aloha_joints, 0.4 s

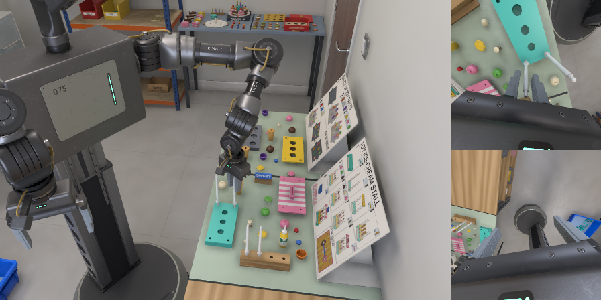R joints 139 36 -126 129 -62 27 -154, 415 -260 436, 0 0 -100, -47 -88 0, 110. L joints 87 47 -123 121 -60 -19 66, 385 320 131, 0 1 -100, -100 7 0, 24. Torso joints 859. Base. Camera 990 -369 1019, -54 57 -62, 74 67 -2
[1.523, 0.813, -2.155, 2.111, -1.044, -0.336, 1.148, 0.22, 2.423, 0.625, -2.200, 2.257, -1.091, 0.470, -2.691, 1.00, 0.859, 0.000, 0.000, 0.000]

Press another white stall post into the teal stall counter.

[1.548, 0.819, -2.148, 2.136, -1.065, -0.323, 1.169, 0.22, 2.423, 0.625, -2.200, 2.258, -1.090, 0.470, -2.690, 1.00, 0.860, 0.000, 0.000, 0.000]
